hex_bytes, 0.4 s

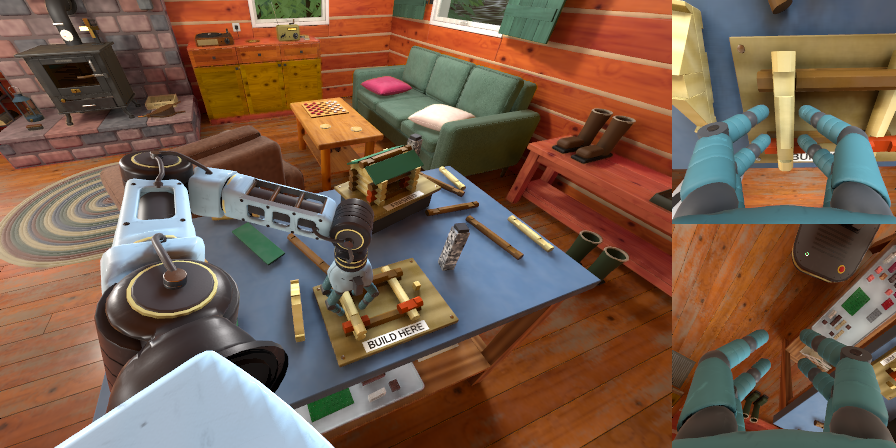R 376 382 3, 1 100 0, -86 1 50, 32, tips 19 -24 131, 19 24 131, -19 24 131, -19 -24 131. L 27 515 322, 0 100 0, 95 0 31, 30, tips 19 23 131, 19 -24 131, -19 -23 131, -19 24 131. Base. Head 50 42. Camera 572, 0 67 74, 100 0 0

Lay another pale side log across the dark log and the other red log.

800800800800800800B7C800800800800800800800800800800800800A0D6F16047F780C64DB92800800800800800800800800800800800800800800800800800
